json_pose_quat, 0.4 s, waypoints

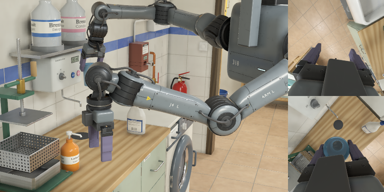R 413 -739 410, 6 -43 -90, -99 -13 0, 75. L 639 62 339, 0 0 -100, 0 -100 0, 94. Base. Camera 974 1053 776, -41 -87 -26, -91 42 2
{"right": {"position": [0.413, -0.739, 0.410], "rotation": [0.147, 0.733, -0.643, 0.169], "gripper": 0.075}, "left": {"position": [0.639, 0.062, 0.339], "rotation": [0.000, -1.000, 0.000, 0.000], "gripper": 0.094}, "base": [0.000, 0.000, 0.000]}

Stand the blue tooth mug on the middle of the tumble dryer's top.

{"right": {"position": [0.412, -0.740, 0.410], "rotation": [0.145, 0.738, -0.638, 0.167], "gripper": 0.065}, "base": [-0.041, -0.035, 0.006]}
